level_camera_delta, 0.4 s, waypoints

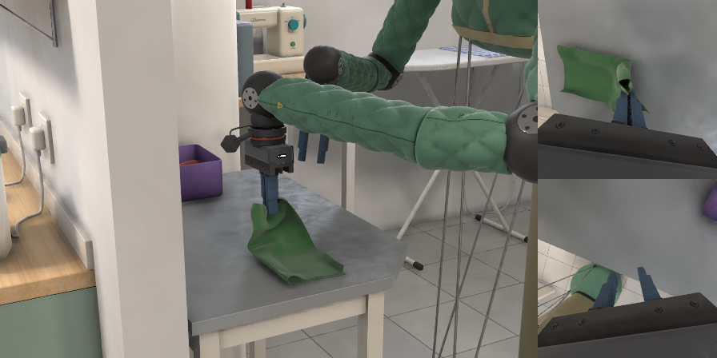R 88 467 1673, -14 96 -24, -87 0 49, 36. L -5 473 1356, 2 100 -6, -43 6 90, 3. Base. Camera 560, 0 30 96, 100 2 0

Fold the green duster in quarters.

R500500500 L515477476505500502503 B500500500
